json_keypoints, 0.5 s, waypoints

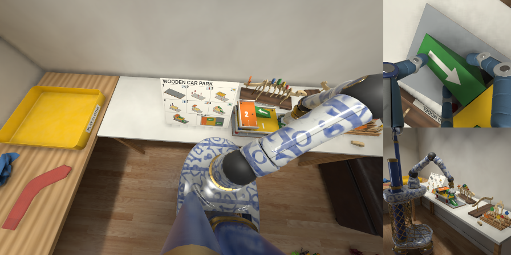R 363 -404 55, -1 -22 -97, 0 97 -22, 68, tips 0 -42 146, 37 21 146, -36 21 147. Base. Camera -1 155 785, 40 3 -92, 7 -100 0
{"arm": {"points": [363.9, -377.1, 171.8, 363.3, -446.9, 64.7, 363.2, -361.2, 45.0], "thumb": [0.0, -41.7, 146.4], "index": [36.8, 20.7, 146.2], "middle": [-36.4, 20.8, 146.8]}, "base": [0.0, 0.0, 0.000]}

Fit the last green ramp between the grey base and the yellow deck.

{"arm": {"points": [364.2, -377.2, 245.1, 363.7, -446.8, 138.0, 363.4, -361.3, 118.4], "thumb": [0.0, -42.3, 146.3], "index": [37.1, 20.4, 145.9], "middle": [-37.2, 21.0, 146.1]}, "base": [0.0, 0.2, 0.000]}
